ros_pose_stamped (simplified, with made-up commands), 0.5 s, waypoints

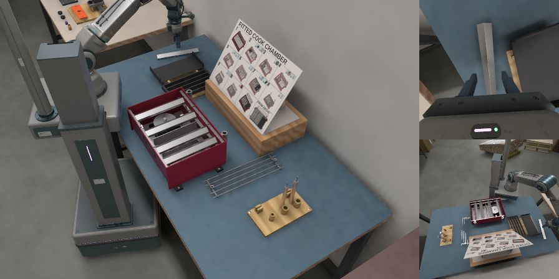R 497 -408 80, -1 0 -100, -99 -14 1, 55. Base. Camera -1284 -351 1252, 67 -9 -74, -13 -99 0
pose: {position: {x: 0.4974, y: -0.4081, z: 0.0797}, orientation: {x: 0.755, y: -0.656, z: -0.001, w: 0.003}}
gripper: {position: 0.0553}
base: {forward: 0.0000, left: 0.0000, turn_left: 0.000}

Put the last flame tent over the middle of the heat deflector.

pose: {position: {x: 0.4978, y: -0.4084, z: 0.0147}, orientation: {x: 0.755, y: -0.655, z: -0.001, w: 0.003}}
base: {forward: -0.0001, left: 0.0000, turn_left: 0.000}
